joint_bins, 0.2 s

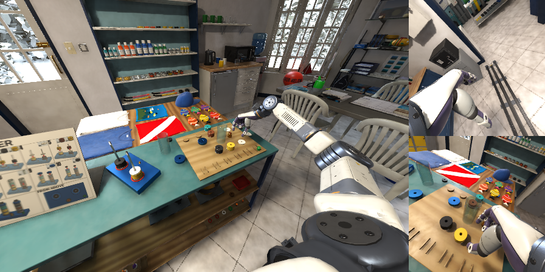R joints 47 68 -33 70 97 -68 -11, 587 -502 120, -4 34 -94, 99 13 0, 35, tips 15 13 124, 15 81 125, 6 44 74, -10 40 66, -22 39 60. L joints 83 134 -59 104 67 -98 61, 100 731 304, 0 0 -100, 12 -99 0, 96, tips 15 12 123, 21 -106 124, 4 -106 125, -13 -107 122, -28 -104 102. Torso joints 629. Base. Head -28 37. Camera 127 -41 555, 71 -38 -60, -47 -88 0

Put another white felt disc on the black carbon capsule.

125 123 131 101 132 128 102 92 128 128 128 128 128 128 128 128 128 128 128 128 128 128 128 128 128 128 128 128 128 128 255 128 128 128 128 128 128 128 128 128 128 128 128 128 128 128 128 128 128 128 128 128
